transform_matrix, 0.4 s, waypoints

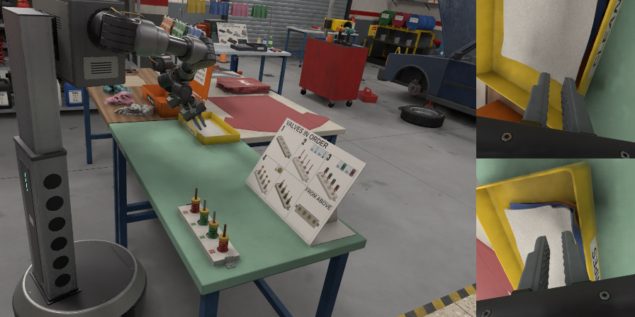R 592 -43 73, 51 -13 -85, -82 21 -53, 15. L 643 152 72, 51 -13 -85, -82 22 -53, 15. Base. Camera -495 -1384 697, 65 64 -41, 73 -67 11
right matrix: -0.249 -0.823 0.511 0.592 -0.969 0.211 -0.132 -0.043 0.001 -0.528 -0.849 0.073; gripper: 0.015
left matrix: -0.254 -0.821 0.511 0.643 -0.967 0.216 -0.133 0.152 -0.001 -0.528 -0.849 0.072; gripper: 0.015
base: 0.000 0.000 0.000

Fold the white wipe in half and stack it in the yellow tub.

right matrix: -0.248 -0.822 0.512 0.568 -0.969 0.211 -0.131 -0.038 0.000 -0.529 -0.849 0.114; gripper: 0.040
left matrix: -0.253 -0.821 0.511 0.618 -0.968 0.215 -0.133 0.158 -0.001 -0.528 -0.849 0.112; gripper: 0.040
